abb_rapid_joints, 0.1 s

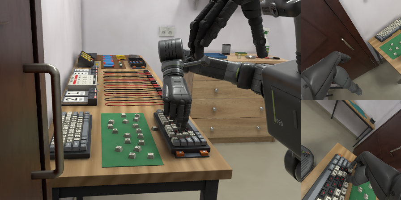R joints 112 35 -78 107 111 -68 -16, 446 -13 66, 0 0 -100, 1 100 0, 12, tips 15 28 125, 15 66 126, 6 44 75, -10 40 66, -21 39 59. L joints 153 55 -83 92 97 -106 39, 462 299 320, 0 0 -100, -100 0 0, 96, tips 15 12 123, 21 -106 124, 4 -106 125, -13 -107 122, -28 -104 102. Torso joints 127. Base. Camera 678 793 387, -17 -94 -29, -99 16 4
T_ROB_R: MoveAbsJ [111.8,35.0,-77.9,107.2,110.5,-67.8,-16.3], vmax, fine, tool0;
T_ROB_R: g_MoveTo 11.8;
T_ROB_R: Set_thumb [14.8,27.9,124.7];
T_ROB_R: Set_index [14.9,65.5,125.5];
T_ROB_R: Set_middle [6.2,43.8,74.6];
T_ROB_R: Set_ring [-9.5,40.0,65.8];
T_ROB_R: Set_little [-21.3,38.8,59.3];
T_ROB_L: MoveAbsJ [152.9,54.8,-82.6,92.2,97.3,-106.2,38.8], vmax, fine, tool0;
T_ROB_L: g_MoveTo 96.0;
T_ROB_L: Set_thumb [15.1,12.0,123.1];
T_ROB_L: Set_index [21.1,-105.7,124.2];
T_ROB_L: Set_middle [4.0,-106.2,125.3];
T_ROB_L: Set_ring [-12.5,-106.9,121.5];
T_ROB_L: Set_little [-28.1,-104.4,102.2];
Set_torso [127.5];
Set_base [0.0,0.0,0.0];

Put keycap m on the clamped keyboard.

T_ROB_R: MoveAbsJ [112.0,34.7,-77.6,105.3,111.1,-68.8,-17.2], vmax, fine, tool0;
T_ROB_R: g_MoveTo 11.9;
T_ROB_R: Set_thumb [14.9,27.8,124.7];
T_ROB_R: Set_index [14.6,65.6,125.5];
T_ROB_R: Set_middle [6.1,43.0,73.9];
T_ROB_R: Set_ring [-9.6,39.9,65.8];
T_ROB_R: Set_little [-21.1,38.8,59.2];
T_ROB_L: MoveAbsJ [152.8,54.8,-82.6,92.2,97.3,-106.2,38.8], vmax, fine, tool0;
Set_base [-0.1,0.1,0.0];
